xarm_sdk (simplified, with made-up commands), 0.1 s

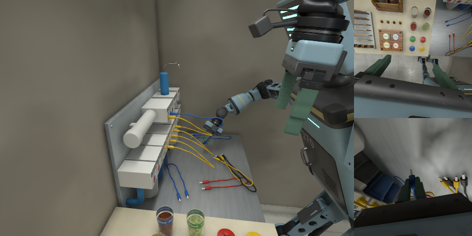R 501 -415 80, 46 46 -75, -85 1 -52, 13. L 355 331 561, 13 -2 -99, -17 -99 0, 110. Base. Camera 496 687 693, 15 -91 -38, -99 -15 -3
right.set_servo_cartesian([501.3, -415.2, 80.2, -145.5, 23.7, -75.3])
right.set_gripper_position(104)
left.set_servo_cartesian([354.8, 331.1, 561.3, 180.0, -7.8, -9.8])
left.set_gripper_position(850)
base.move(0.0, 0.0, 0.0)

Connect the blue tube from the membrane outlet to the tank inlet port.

right.set_servo_cartesian([499.7, -436.6, 95.9, -149.8, 19.7, -70.9])
right.set_gripper_position(3)
left.set_servo_cartesian([355.3, 331.2, 561.1, 180.0, -7.7, -9.8])
base.move(-0.1, 0.0, 0.0)
